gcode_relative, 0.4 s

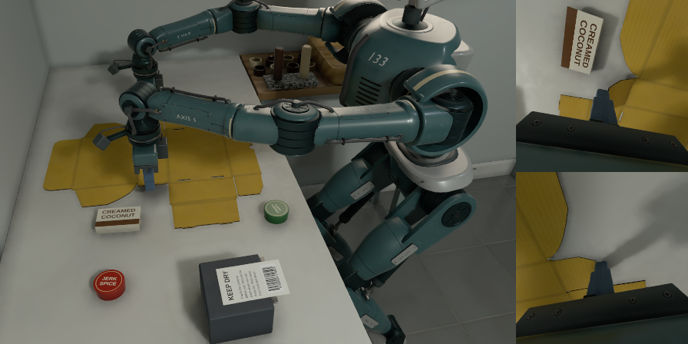R 621 -274 12, 2 -1 -100, -2 -100 1, 0. L 630 102 57, 2 0 -100, -3 -100 -1, 0. Base. Camera 585 904 718, -19 -76 -62, -98 22 3

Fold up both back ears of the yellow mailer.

T1 G91 G1 X0.0 Y-0.4 Z0.0 A0.2 B-0.4 C-0.2 S0.2
T2 G91 G1 X-7.5 Y-47.6 Z1.5 A-7.6 B0.1 C0.0 S0.4
M100 (base) 0.0 -0.1 0.0
